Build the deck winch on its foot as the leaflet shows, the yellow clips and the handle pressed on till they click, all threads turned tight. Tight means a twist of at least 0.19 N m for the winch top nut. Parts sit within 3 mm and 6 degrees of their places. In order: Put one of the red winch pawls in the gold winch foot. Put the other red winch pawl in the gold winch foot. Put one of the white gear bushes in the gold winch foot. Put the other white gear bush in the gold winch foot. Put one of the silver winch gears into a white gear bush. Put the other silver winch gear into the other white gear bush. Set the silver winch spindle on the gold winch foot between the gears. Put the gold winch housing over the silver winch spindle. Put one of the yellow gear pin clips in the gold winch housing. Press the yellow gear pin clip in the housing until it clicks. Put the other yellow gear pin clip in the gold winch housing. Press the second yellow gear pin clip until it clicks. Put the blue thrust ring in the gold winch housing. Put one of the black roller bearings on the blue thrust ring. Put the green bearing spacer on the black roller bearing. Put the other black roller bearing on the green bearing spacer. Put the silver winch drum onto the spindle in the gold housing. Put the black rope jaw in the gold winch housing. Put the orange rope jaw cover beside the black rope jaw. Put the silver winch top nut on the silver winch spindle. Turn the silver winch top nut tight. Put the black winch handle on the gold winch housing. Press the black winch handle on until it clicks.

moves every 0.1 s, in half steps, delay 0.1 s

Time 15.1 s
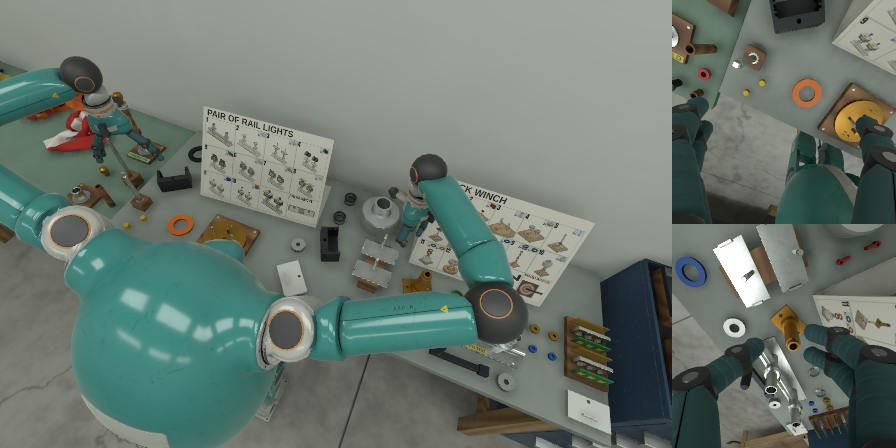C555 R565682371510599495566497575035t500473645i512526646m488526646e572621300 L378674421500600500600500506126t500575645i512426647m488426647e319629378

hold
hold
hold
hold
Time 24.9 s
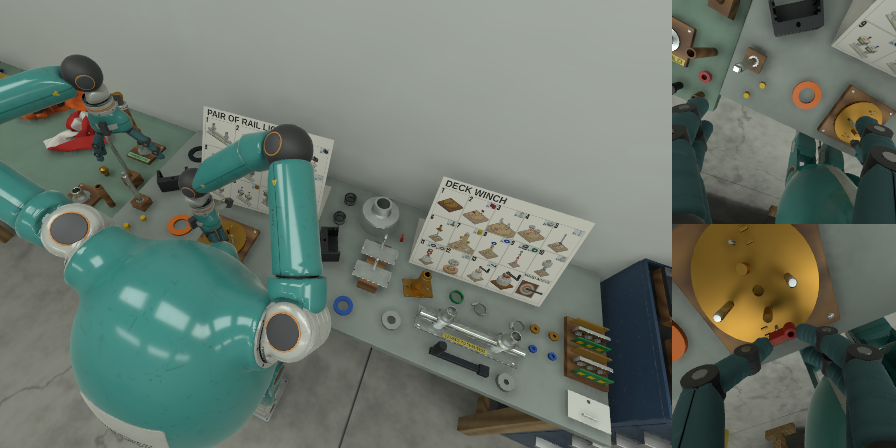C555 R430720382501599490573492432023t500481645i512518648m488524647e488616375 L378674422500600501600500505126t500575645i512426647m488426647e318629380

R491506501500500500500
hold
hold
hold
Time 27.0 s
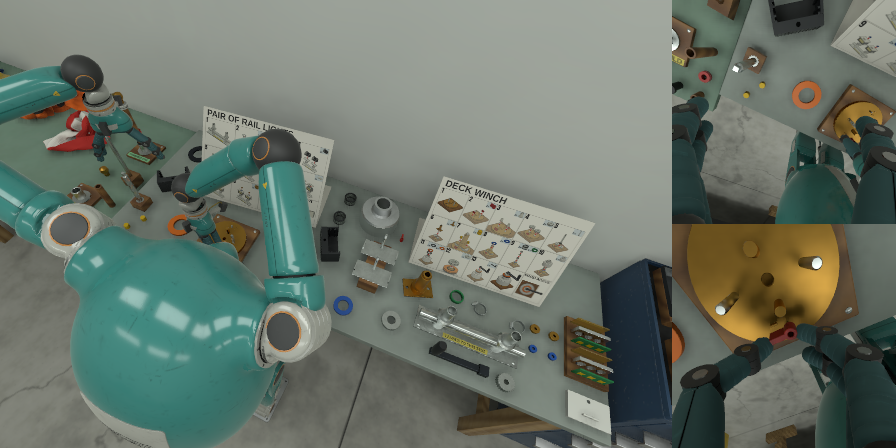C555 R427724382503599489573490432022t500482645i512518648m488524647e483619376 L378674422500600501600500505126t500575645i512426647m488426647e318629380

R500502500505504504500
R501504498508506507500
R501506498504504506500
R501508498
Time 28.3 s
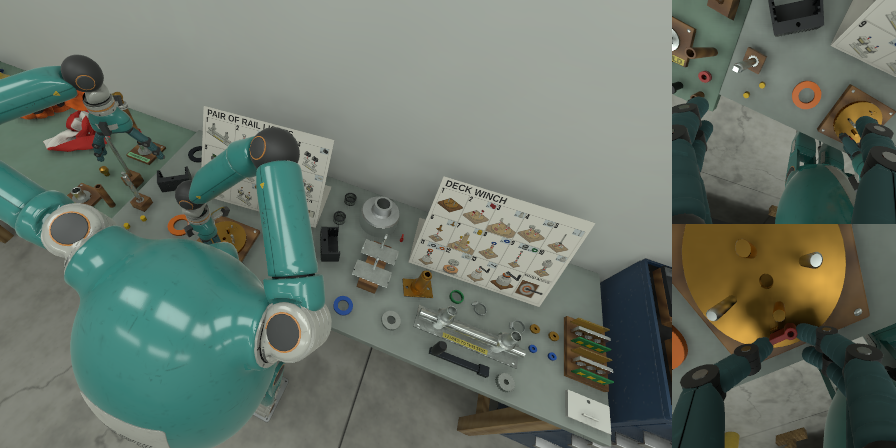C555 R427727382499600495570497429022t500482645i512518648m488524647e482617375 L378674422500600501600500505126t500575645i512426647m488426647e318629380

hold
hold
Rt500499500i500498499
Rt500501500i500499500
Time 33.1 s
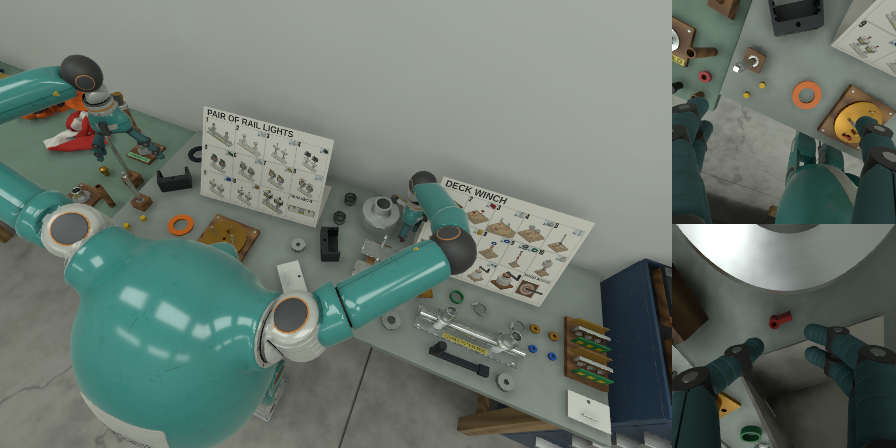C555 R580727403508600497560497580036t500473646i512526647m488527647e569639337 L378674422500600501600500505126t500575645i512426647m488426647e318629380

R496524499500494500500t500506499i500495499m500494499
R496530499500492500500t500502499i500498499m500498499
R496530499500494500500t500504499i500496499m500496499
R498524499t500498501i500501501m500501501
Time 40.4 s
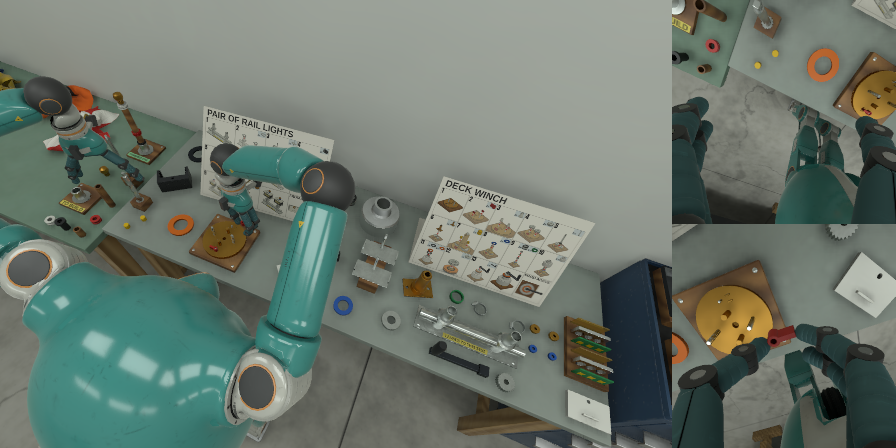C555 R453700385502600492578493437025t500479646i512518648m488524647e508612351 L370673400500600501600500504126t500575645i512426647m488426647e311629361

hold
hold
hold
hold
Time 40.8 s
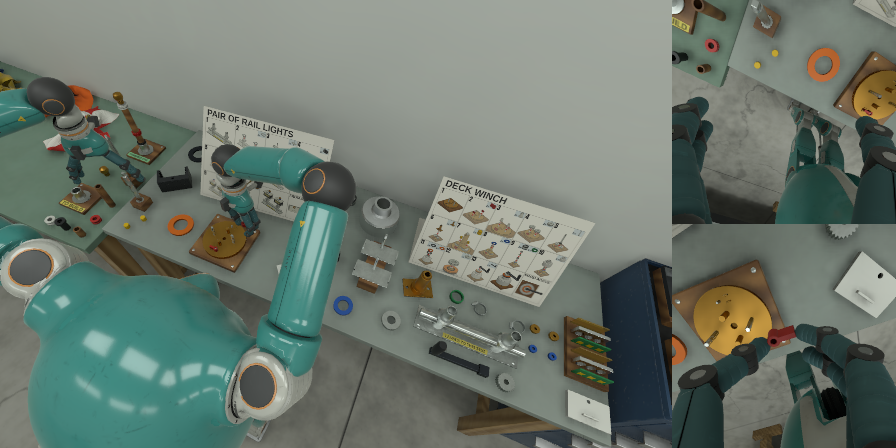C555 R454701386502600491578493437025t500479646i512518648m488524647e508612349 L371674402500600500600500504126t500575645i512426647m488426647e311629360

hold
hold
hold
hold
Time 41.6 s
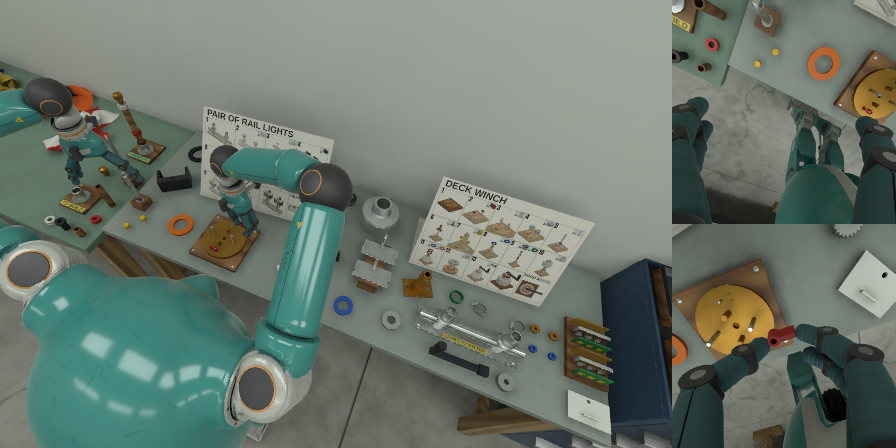C555 R452703387502600491578493437025t500479646i512518648m488524647e507613350 L371673401500600501600500504126t500575645i512426647m488426647e311629360

R460562547
R457566548
R459562545
R468552537
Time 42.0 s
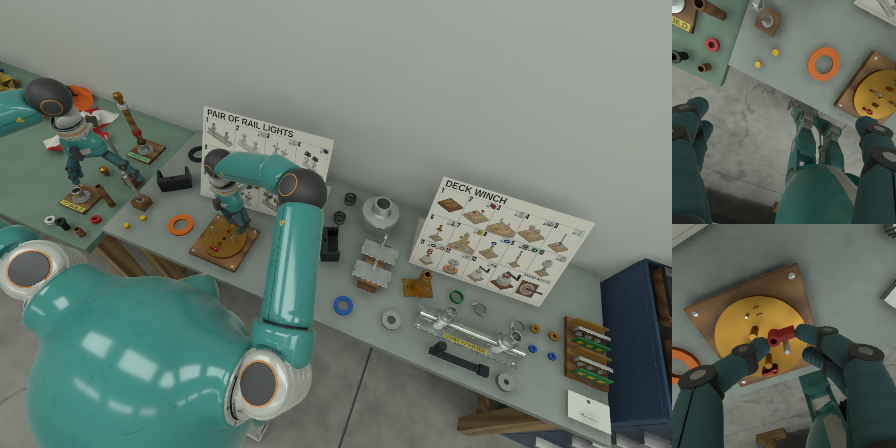C555 R444716397502600491578493438025t500479646i512518648m488524647e496625357 L371674401500600501600500504126t500575645i512426647m488426647e311629360

R475538529
R486520516
hold
hold
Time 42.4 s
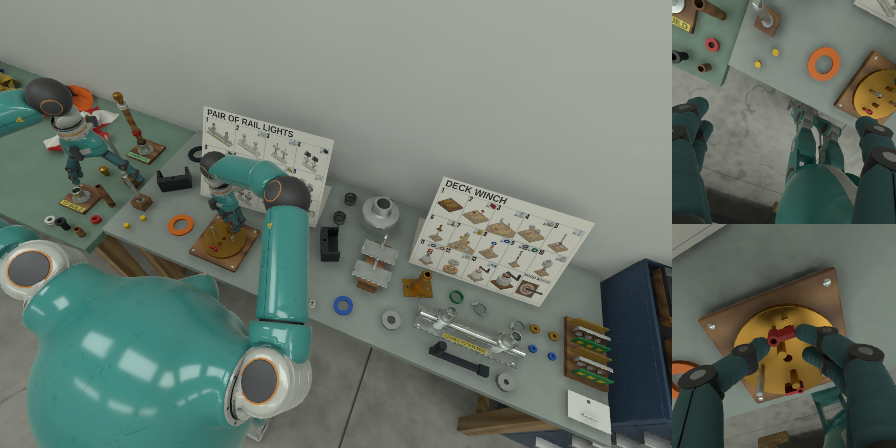C555 R439722402502600491578493438025t500479646i512518648m488524647e489635360 L371674401500600501600500504126t500575645i512426647m488426647e311629360

hold
R501508498500502506500
R501514498500502513500
R501516498
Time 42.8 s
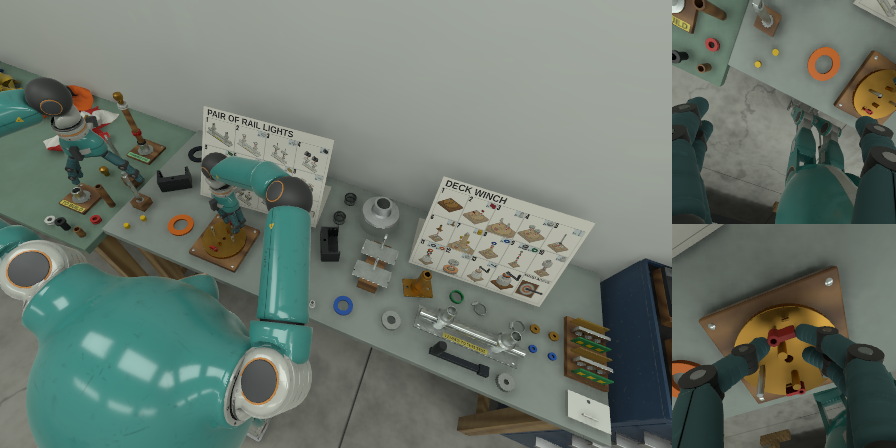C555 R439724402499600491577495437025t500479646i512518648m488524647e490635360 L371674401500600501600500504126t500575645i512426647m488426647e311629360

R500512500
R498508499
R500504500
R500502500
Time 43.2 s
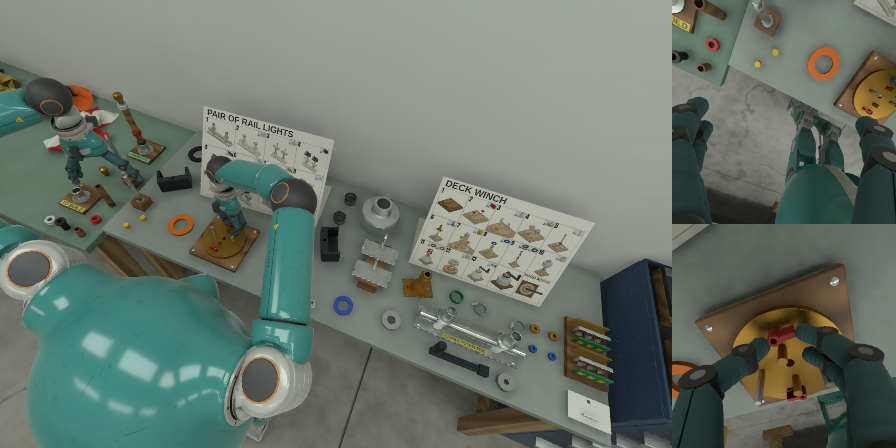C555 R439726402496600491578497437025t500479646i512518648m488524647e492637361 L371674401500600501600500504126t500575645i512426647m488426647e311629360

hold
hold
R500500500
hold
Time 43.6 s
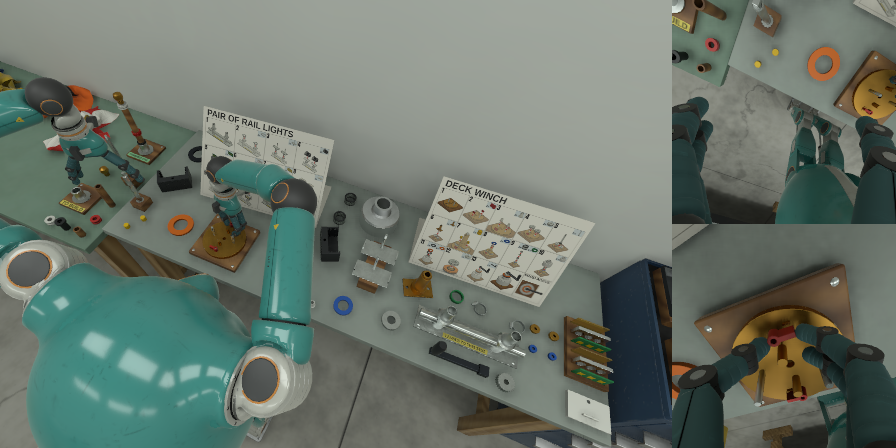C555 R439726402496600491577497437025t500479646i512518648m488524647e492637361 L371674401500600501600500504126t500575645i512426647m488426647e311629360

R500504500500498500500
R500508500499496502500
R500508500
R500506500500498500500
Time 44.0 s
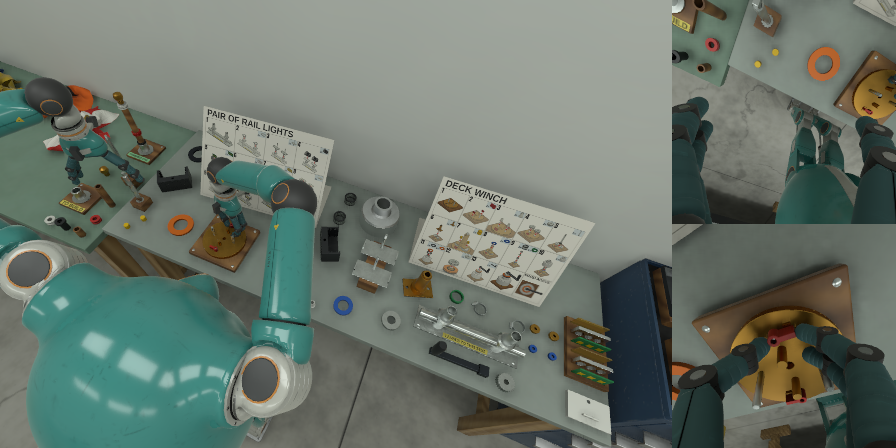C555 R439727401496599491579498438025t500479646i512518648m488524647e492638361 L371674401500600501600500504126t500575645i512426647m488426647e311629360

hold
hold
Rt500502500
Rt500501500i500499500
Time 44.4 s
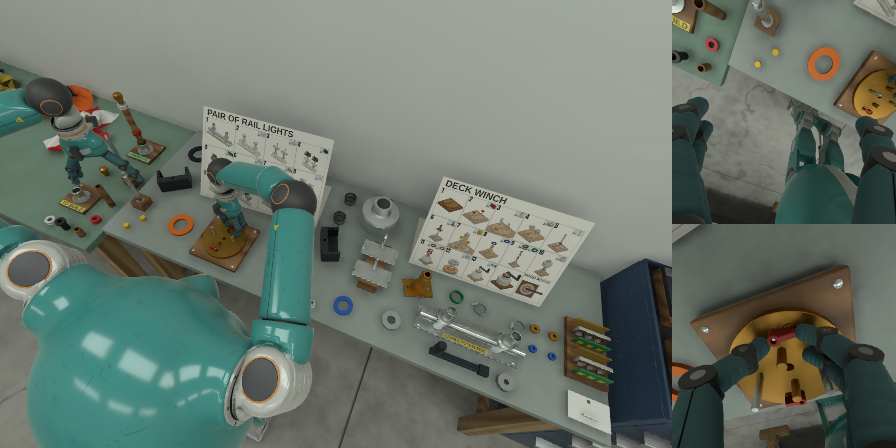C555 R439728401496600491579498439025t500479646i512518648m488524647e492638361 L371674401500600501600500504126t500575645i512426647m488426647e311629360

Rt500499500i500501500m500501500
Rt500497500i500503500m500503500
Rt500496500i500504500m500504500
Rt500495500i500506500m500505500
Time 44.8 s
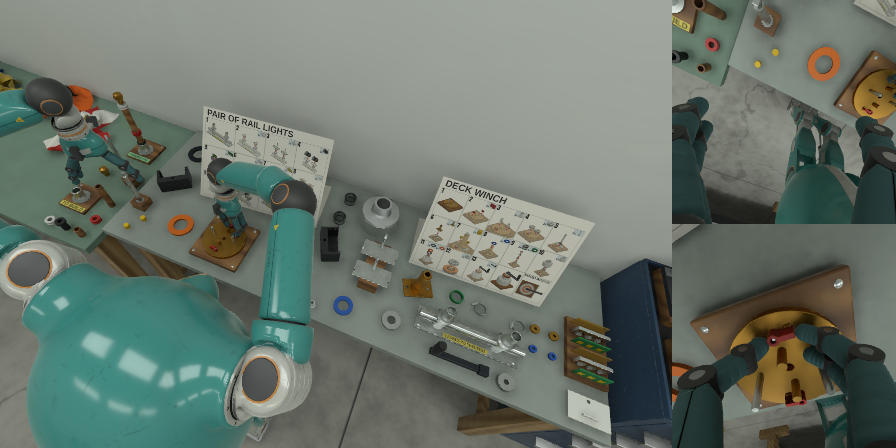C555 R439728401496600491579498439028t500477646i512519647m488526647e492638361 L371674401500600501600500504126t500575645i512426647m488426647e311629360

Rt500496500i500510500m500503500
Rt500497499i500510499m500499499
Rm500497500
Ri500502500
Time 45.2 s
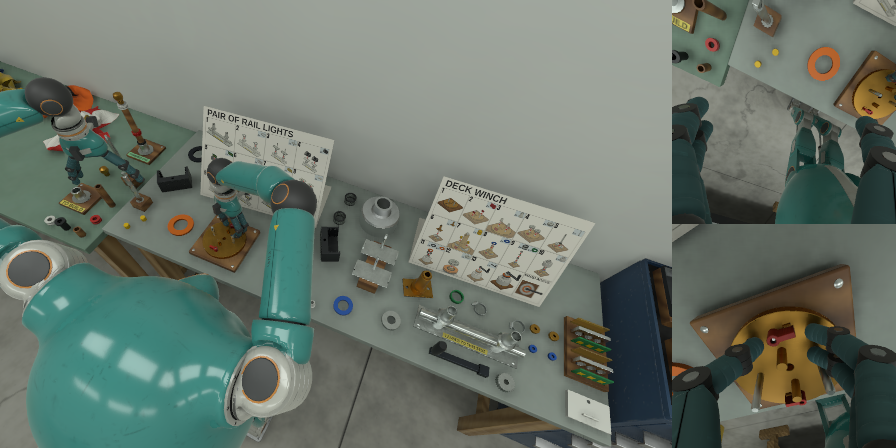C555 R439728401496600491579498439038t500473646i512528647m488528647e492638361 L371674401500600501600500504126t500575645i512426647m488426647e311629360

R502494501i500498500
R505472498500498500500i500497500
R512448490500492500500
R532438471503478499500
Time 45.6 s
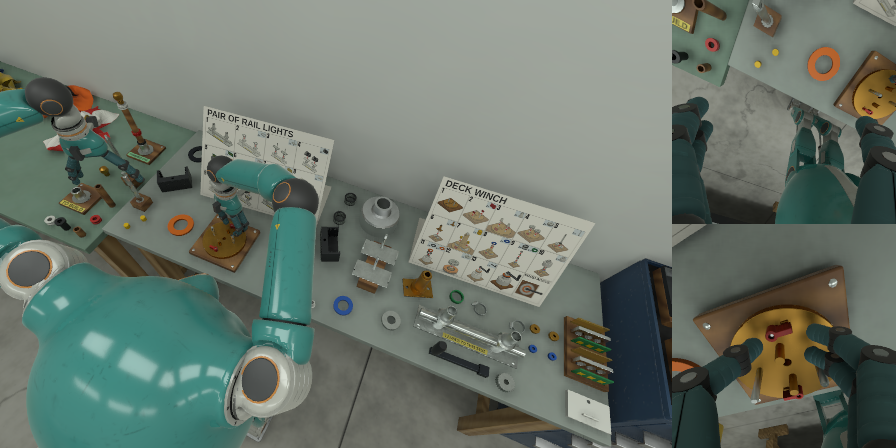C555 R440724401496600491580498440038t500472645i512527647m488526647e493637361 L371674401500600501600500504126t500575645i512426647m488426647e311629360

R552442451503466499500e561434473
R569464438503460499500e573440467
R578486430503458499500
R581504427503458499500
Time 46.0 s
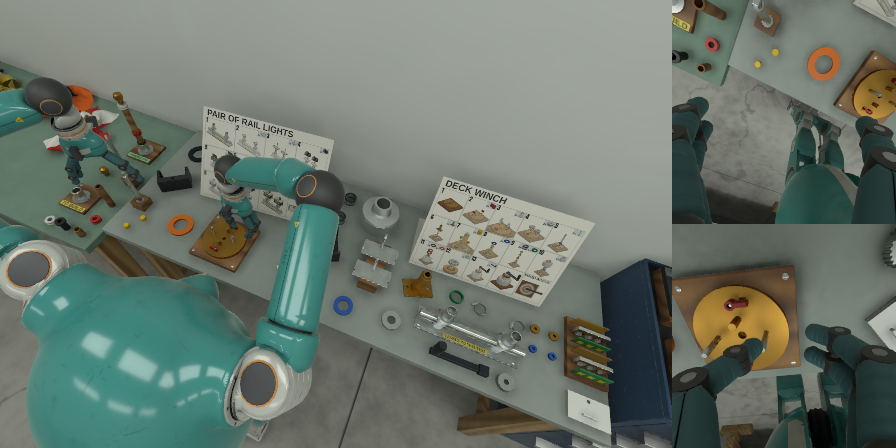C555 R452714390499600493592498461037t500472645i512527647m488526647e505624355 L371674401500600501600500504126t500575645i512426647m488426647e311629359

R581512427503458499500
R581520427503458499500
R581520427502458501500
R581520427504458501500e574490448
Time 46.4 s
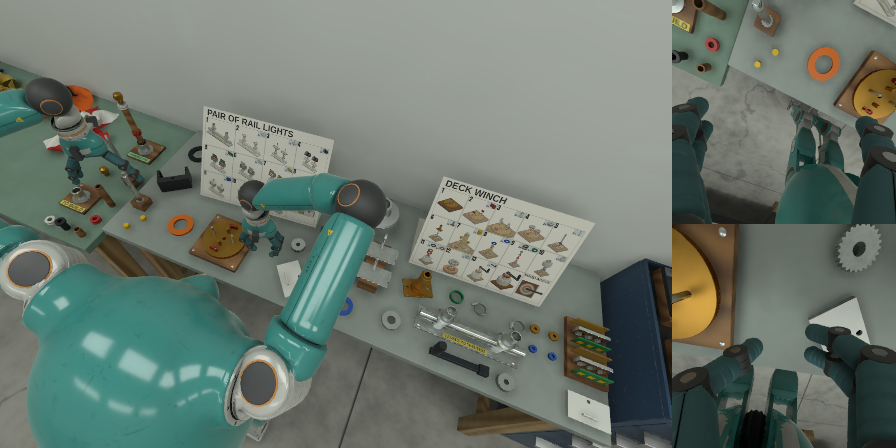C555 R469717375501600496600499492037t500472645i512527647m488526647e523619347 L371674401500600501600500504126t500575645i512426647m488426647e311629360

R581520427504458499500
R579520426503458499500
R579522426502460501500
R580520431502466501500e571510426
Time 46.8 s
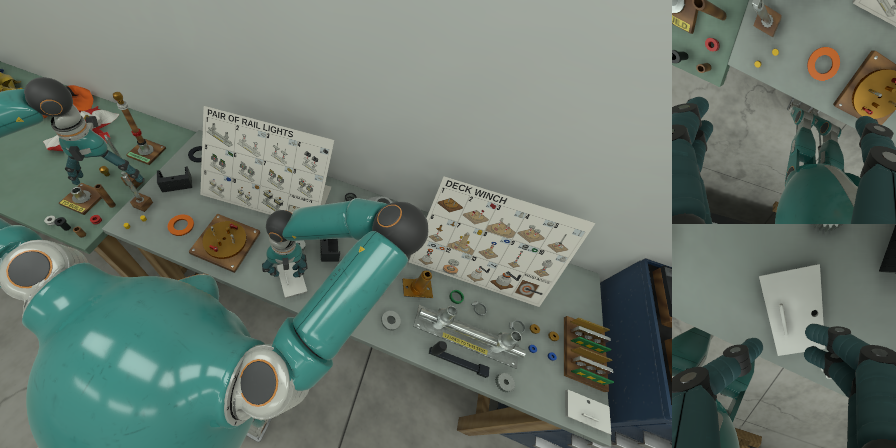C555 R487721359501600499597499523037t500472645i512527647m488526647e539618334 L371674401500600501600500504126t500575645i512426647m488426647e311629360

R577518434502472501500e562504420
R562516446500482500500
R546512459
R525508477
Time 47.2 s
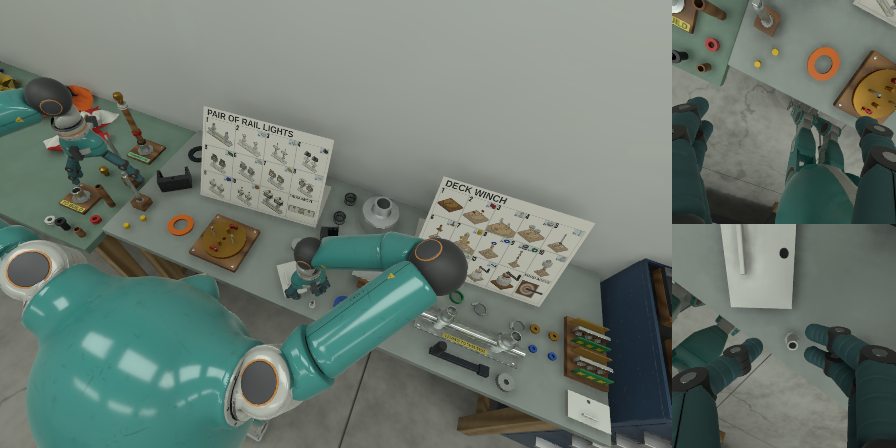C555 R502725347500600500592500540037t500472645i512527647m488526647e553620318 L371673401500600501600500504126t500575645i512426647m488426647e311629359

hold
hold
hold
hold
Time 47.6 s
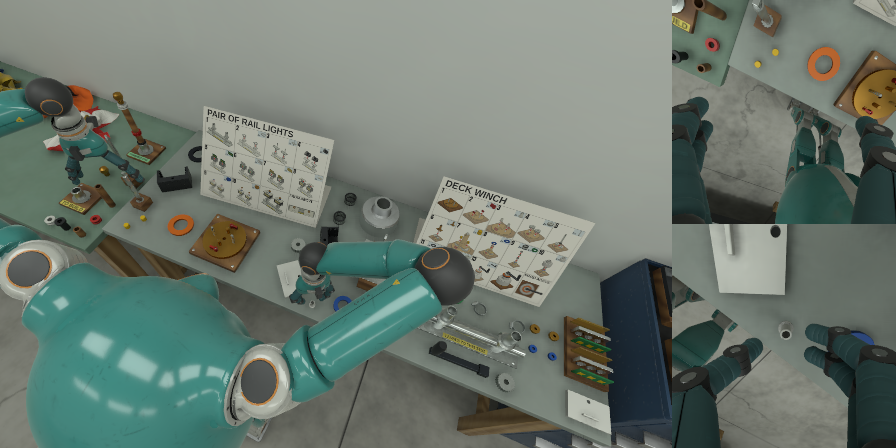C555 R504725345500600500592500539037t500472645i512527647m488526647e555621314 L371674401500600501600500504126t500575645i512426647m488426647e311629360

R502512501t500504500i500496500m500495500
R504526501t500510500i500495500m500494500
R504536499t500504500i500495500
R502536501t500505500i500495500m500494500
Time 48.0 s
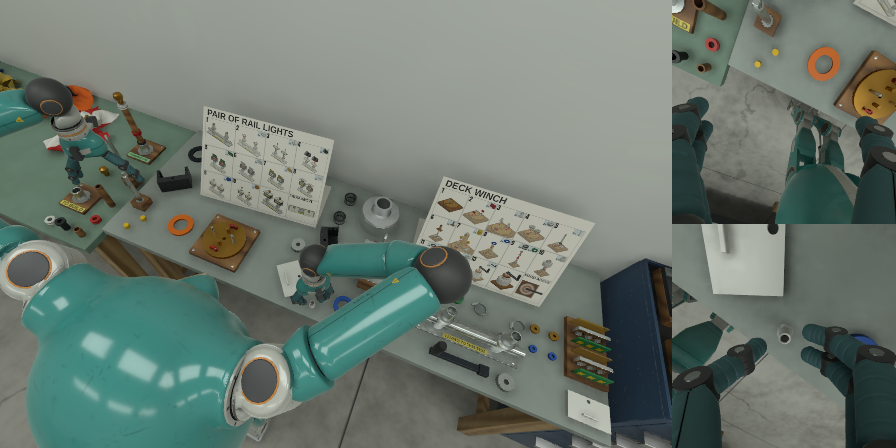C555 R504729345500600500592500539028t500478645i512523647m488522647e555623316 L371674401500600501600500504126t500575645i512426647m488426647e311629360

R500532500t500503500i500495500
R500524500t500502500i500499500m500498500
Rt500505499i500496499m500496499
Rt500501500i500499500m500498500
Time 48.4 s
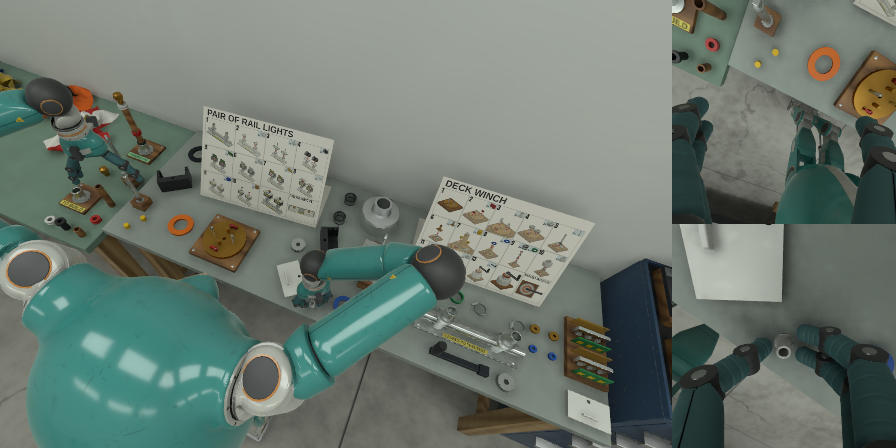C555 R504735345500600500592500539021t500481645i512519647m488518647e555627319 L371674401500600501600500504126t500575645i512426647m488426647e311629360

R500500500t500504499i500496499m500496499
Rt500499500i500499500m500501500
Rt500502501m500498501
Rt500502501m500497500
Rt500502501
Rt500503500m500496499
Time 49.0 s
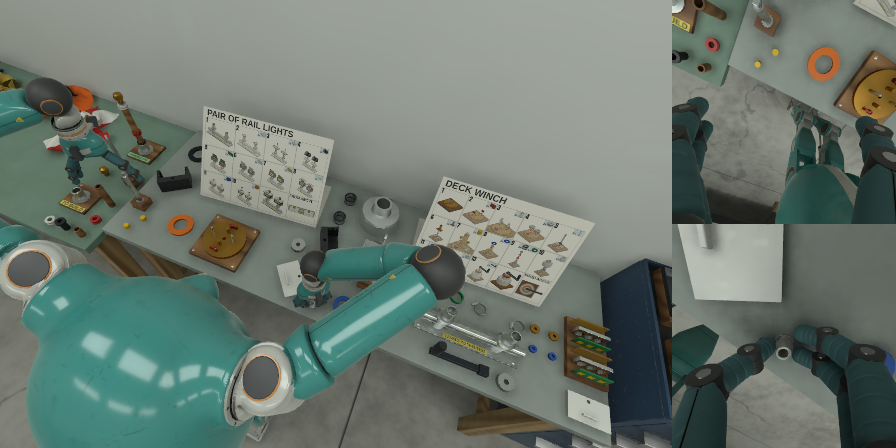C555 R504735345500600500592500539014t500484646i512517646m488514647e555628319 L371674401500600501600500504126t500575645i512426647m488426647e311629360

Rt500503500m500496499
Rm500496499
Rm500496499
Rt500502499m500496498
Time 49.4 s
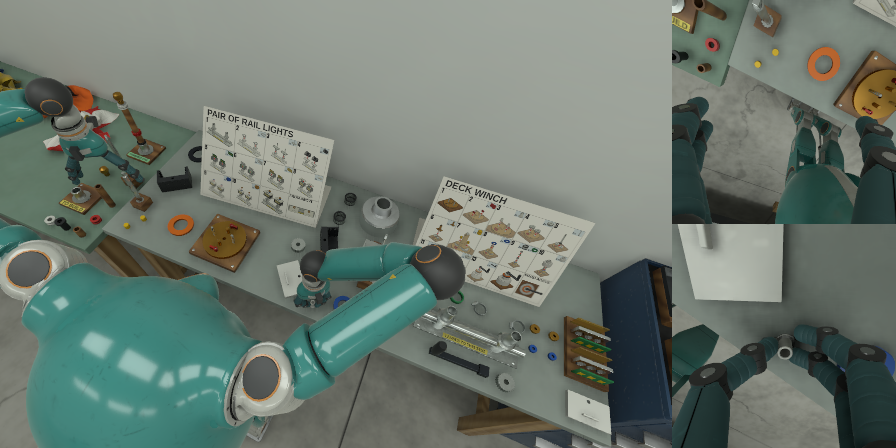C555 R504735345500600500592500539010t500487646i512517646m488511646e555628319 L371674401500600501600500504126t500575645i512426647m488426647e311629360

Rt500503499m500495498
Rt500504498
Rt500504498
Rt500505498
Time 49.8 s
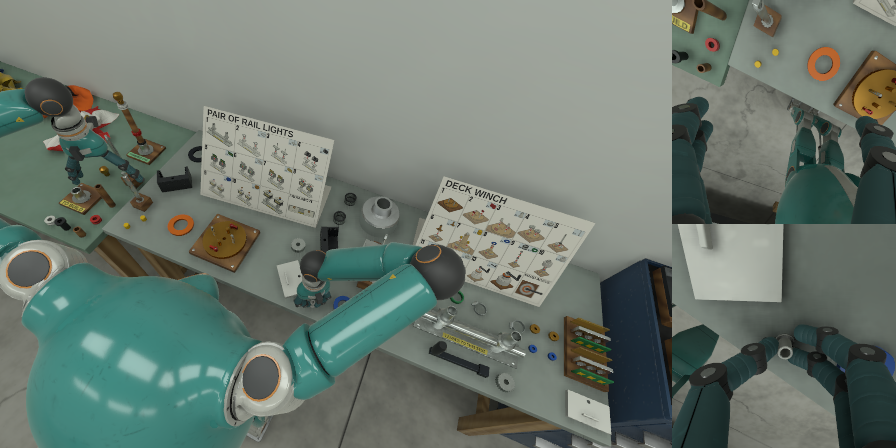C555 R504735345500600500592500539009t500487645i512517646m488510646e555628319 L371674401500600501600500504126t500575645i512426647m488426647e311629360

hold
R500498500
R500482500e498482493
R500470500e499474485
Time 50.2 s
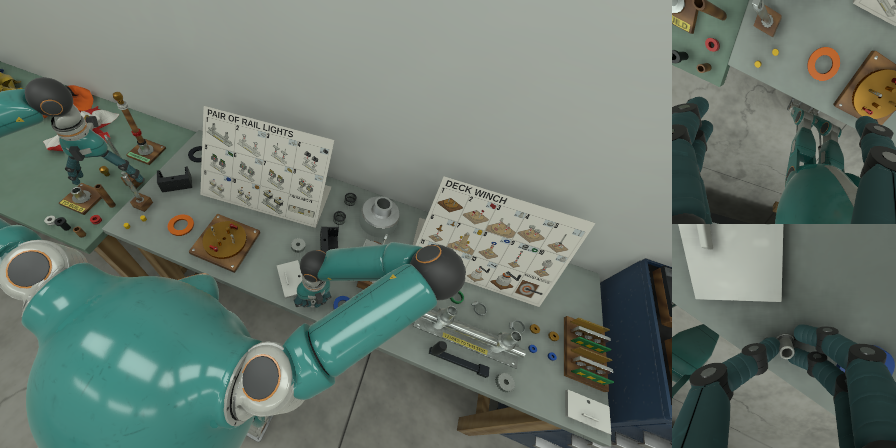C555 R504734345500600500592500539008t500488645i512517646m488510646e555628319 L371674401500600501600500504126t500575645i512426647m488426647e311629360

R500476500e498482489
hold
hold
hold
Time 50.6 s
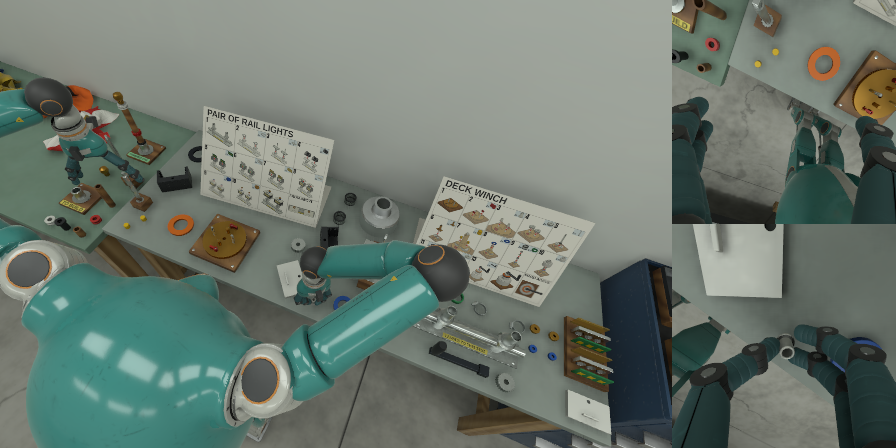C555 R504730345500600500592500539008t500488645i512517646m488510646e555624317 L371674401500600501600500504126t500575645i512426647m488426647e311629360

R481488512500506500500
R460478528502512501500
R440474544503520499500
R425476554501528498500e438484573
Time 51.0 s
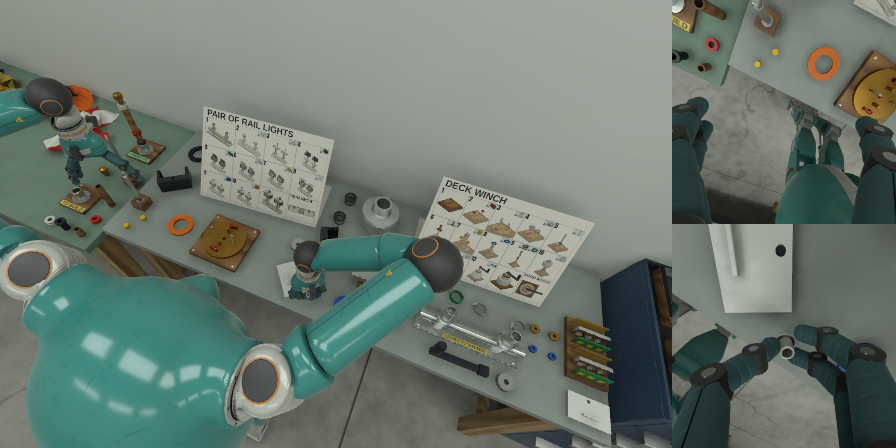C555 R499727349500600501594500534008t500488645i512517646m488510646e553623321 L371673401500600501600500504126t500575645i512426647m488426647e311629360

R417476560501532498500e426482577
R415478561503534497500
R413480558503534497500
R413480560503532499500
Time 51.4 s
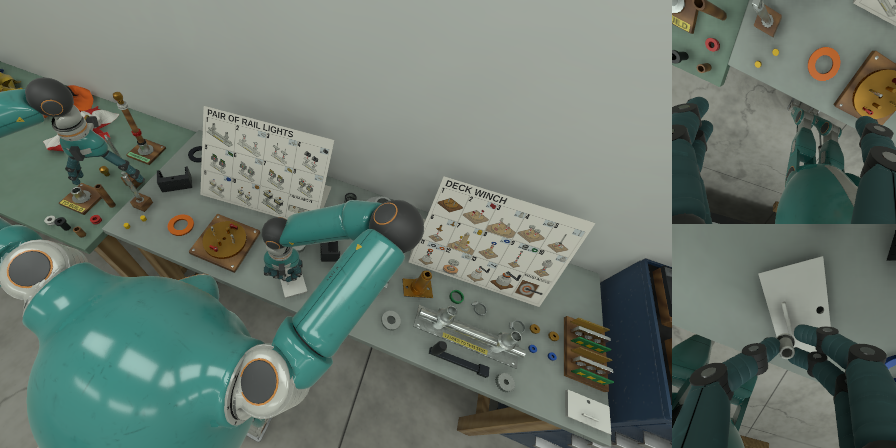C555 R481723361503600502599497510008t500488645i512517646m488510646e538620336 L371674401500600501600500504126t500575645i512426647m488426647e311629360

R413482560501532498500e415498553
R415484561501534498500e411498547
R414484563503534497500
R416486561501534496500
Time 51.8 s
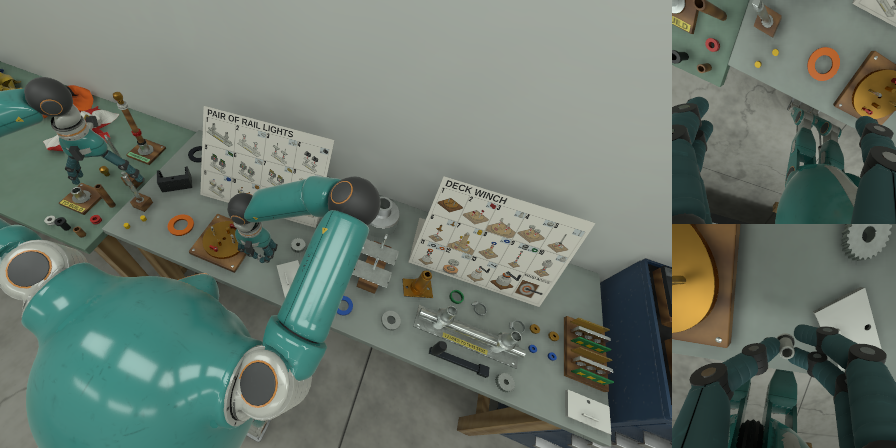C555 R463719374506600501599495485008t500488645i512517646m488510646e520619348 L371674401500600501600500504126t500575645i512426647m488426647e311629359

R420484563501532498500
R427484561501528498500
R439488551501518498500
R455490537
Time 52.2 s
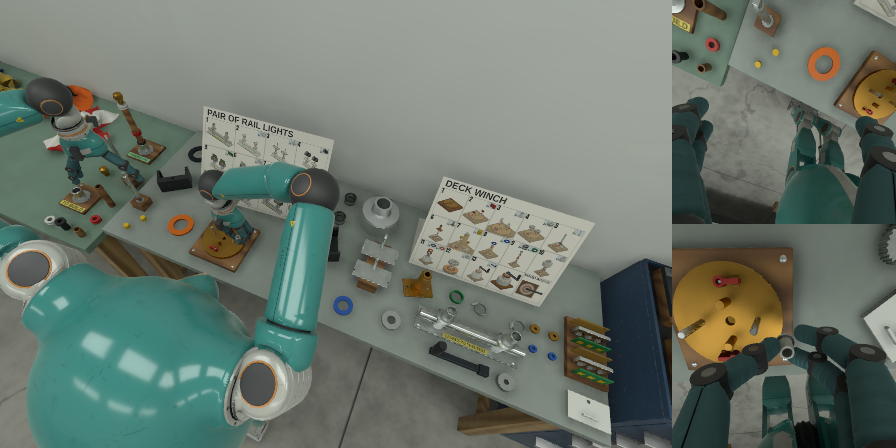C555 R446716387508600500593492464008t500488645i512517646m488510646e502623355 L371674401500600501600500504126t500575645i512426647m488426647e311629360

R478494520
R494498506502500501500
hold
hold
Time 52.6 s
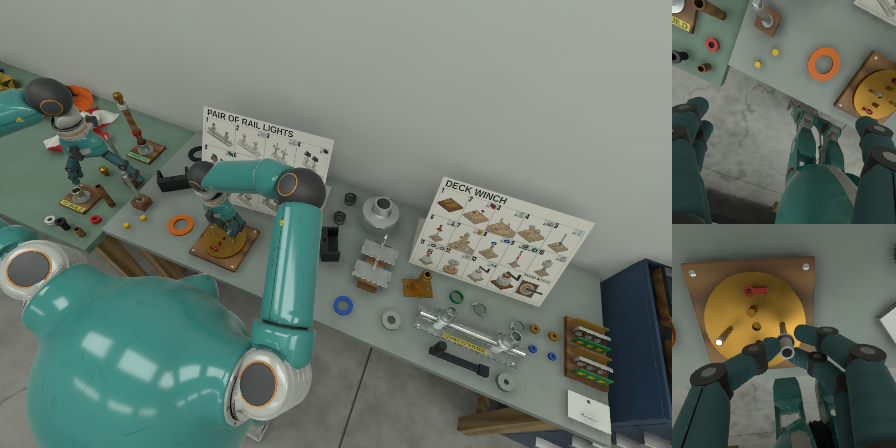C555 R441715391508600500592492462008t500488645i512517646m488510646e496625357 L371674401500600501600500504126t500575645i512426647m488426647e311629360

R501508503496500501500
R501516503494500500500
R499518502
R499512502498500499500
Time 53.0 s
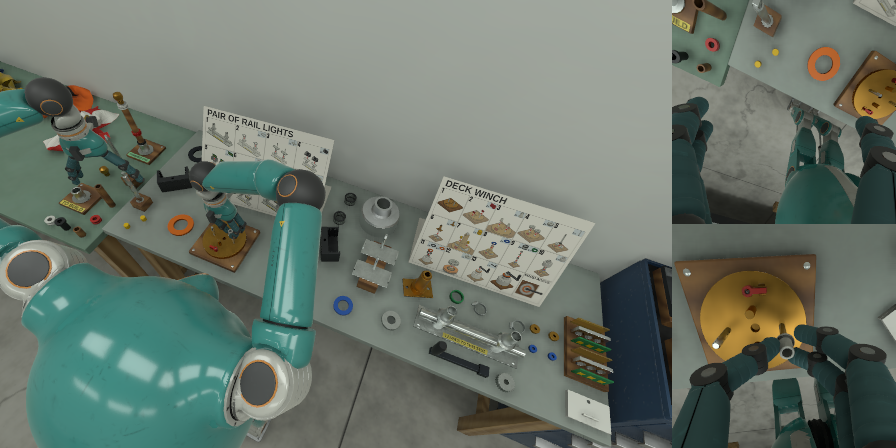C555 R442717391508600497592491463008t500488645i512517646m488510646e496627358 L371674401500600501600500504126t500575645i512426647m488426647e311629360

R500508500
hold
R502502501
hold
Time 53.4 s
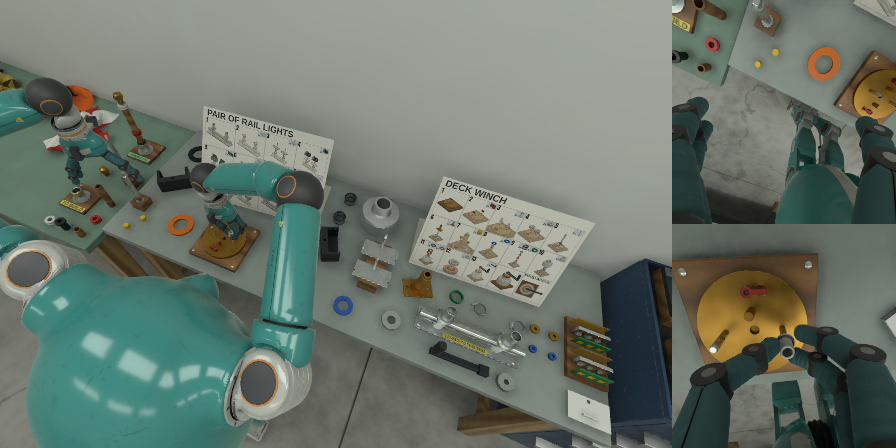C555 R441718391509600497592491463008t500488645i512517646m488510646e495628358 L371674401500600501600500504126t500575645i512426647m488426647e311629360

hold
hold
R498508499503500497500
R496518499506500494500
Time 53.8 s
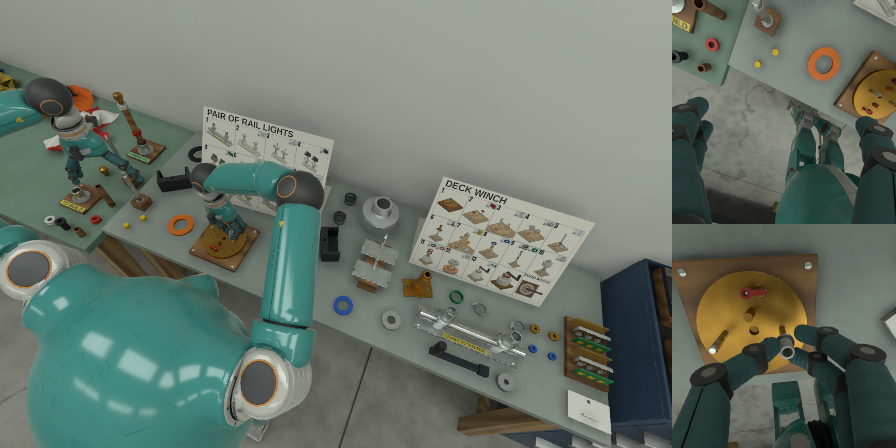C555 R442718391509600497592491463008t500488645i512517646m488510646e495628358 L371674401500600501600500504126t500575645i512426647m488426647e311629360

R497528497
R500534500
R500532500
R500524500
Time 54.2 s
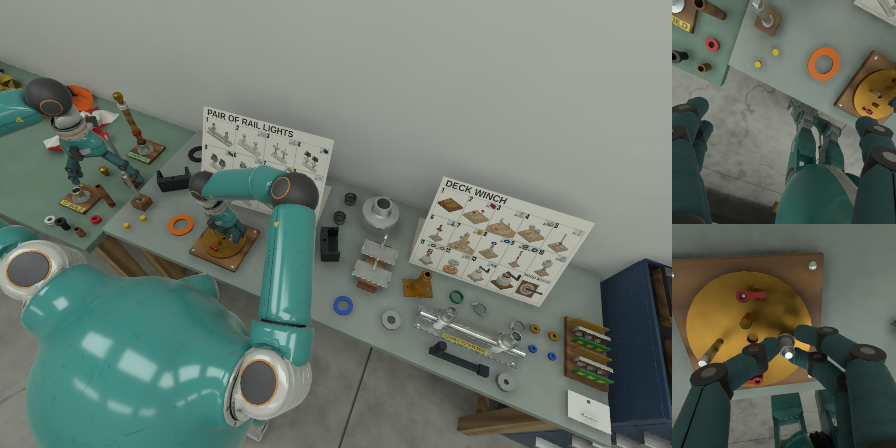C555 R441725391511599500592489463008t500489645i512517646m488510646e493630359 L371674401500600501600500504126t500575645i512426647m488426647e311629360

R500516500
R500510500
hold
hold
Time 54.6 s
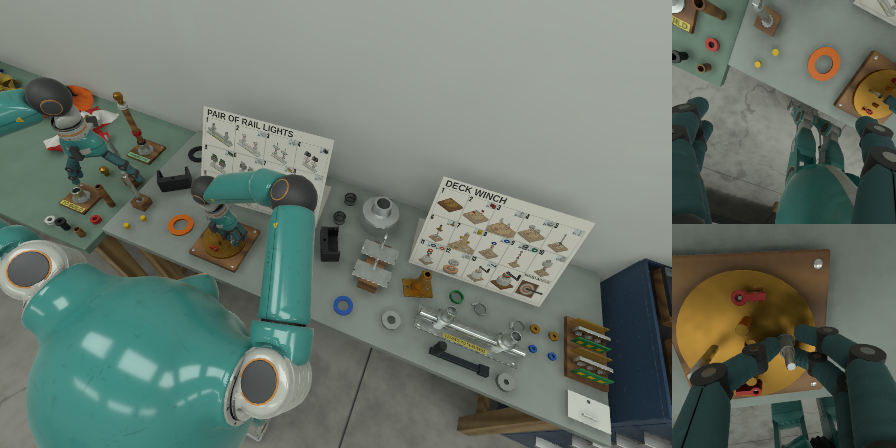C555 R441728391511599500592489463008t500489645i512517646m488510646e492633360 L371674401500600501600500504126t500575645i512426647m488426647e311629360

hold
Rt500499500m500498499 L501498528500480500500
Rt500501500m500499500 L499496557500458500500
Rt500499500i500502500m500502500 L498496576500440500500
